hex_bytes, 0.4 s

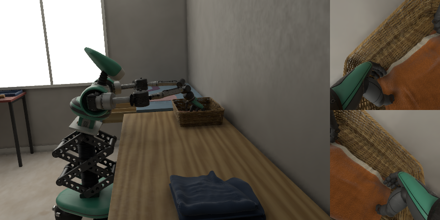R 194 575 2058, -13 99 -2, 99 14 10, 62, tips 15 8 124, 21 85 125, 4 85 125, -13 86 122, -28 88 109. L 180 575 2294, -14 99 0, -99 -14 -4, 61, tips 15 -9 124, 21 -84 125, 4 -85 125, -13 -86 122, -27 -83 111. Base. Camera 1393, -1 24 97, 100 4 0

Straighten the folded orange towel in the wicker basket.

7F28A17EA8008008005858008008008008008008107FA7FF8008008008008008007EB76C7E58008008005888008008008017F18007F37F980B8008008008088207FC800800800
